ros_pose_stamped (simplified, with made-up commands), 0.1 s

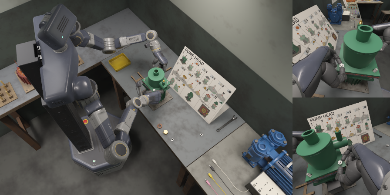R 454 -118 171, 22 71 -67, 96 -29 0, 9, tips 16 29 106, 18 63 106, 6 43 71, -10 40 63, -21 39 57. L 520 4 170, -42 -39 -82, -67 74 0, 2, tips 19 -34 106, 18 -58 107, 6 -44 71, -10 -40 63, -21 -39 57. Base. Camera 186 -902 1466, 14 50 -86, 95 -31 -3
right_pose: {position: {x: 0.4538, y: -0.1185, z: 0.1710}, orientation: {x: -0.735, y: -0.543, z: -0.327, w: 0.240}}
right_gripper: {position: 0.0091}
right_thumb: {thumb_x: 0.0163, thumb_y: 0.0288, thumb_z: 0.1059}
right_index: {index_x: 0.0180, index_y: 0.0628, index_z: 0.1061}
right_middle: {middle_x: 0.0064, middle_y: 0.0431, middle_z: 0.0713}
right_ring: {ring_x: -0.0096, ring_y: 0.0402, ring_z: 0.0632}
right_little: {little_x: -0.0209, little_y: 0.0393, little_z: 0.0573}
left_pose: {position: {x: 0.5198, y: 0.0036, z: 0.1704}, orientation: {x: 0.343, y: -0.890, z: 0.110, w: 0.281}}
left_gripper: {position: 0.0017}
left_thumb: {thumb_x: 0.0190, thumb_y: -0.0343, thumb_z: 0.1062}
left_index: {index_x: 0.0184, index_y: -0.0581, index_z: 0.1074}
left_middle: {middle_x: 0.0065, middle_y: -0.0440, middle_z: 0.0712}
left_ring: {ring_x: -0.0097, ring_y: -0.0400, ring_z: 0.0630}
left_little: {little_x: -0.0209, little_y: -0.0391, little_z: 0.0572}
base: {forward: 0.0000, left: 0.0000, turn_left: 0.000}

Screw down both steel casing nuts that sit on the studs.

right_pose: {position: {x: 0.4559, y: -0.1173, z: 0.1693}, orientation: {x: -0.742, y: -0.533, z: -0.330, w: 0.237}}
right_gripper: {position: 0.0000}
right_thumb: {thumb_x: 0.0183, thumb_y: 0.0358, thumb_z: 0.1039}
right_index: {index_x: 0.0180, index_y: 0.0598, index_z: 0.1050}
right_middle: {middle_x: 0.0065, middle_y: 0.0441, middle_z: 0.0703}
right_ring: {ring_x: -0.0096, ring_y: 0.0410, ring_z: 0.0623}
right_little: {little_x: -0.0209, little_y: 0.0393, little_z: 0.0563}
left_pose: {position: {x: 0.5190, y: 0.0046, z: 0.1707}, orientation: {x: 0.284, y: -0.910, z: 0.091, w: 0.288}}
left_gripper: {position: 0.0000}
left_thumb: {thumb_x: 0.0180, thumb_y: -0.0443, thumb_z: 0.1002}
left_index: {index_x: 0.0204, index_y: -0.0470, index_z: 0.1014}
left_middle: {middle_x: 0.0065, middle_y: -0.0441, middle_z: 0.0689}
left_ring: {ring_x: -0.0097, ring_y: -0.0400, ring_z: 0.0607}
left_little: {little_x: -0.0199, little_y: -0.0391, little_z: 0.0542}
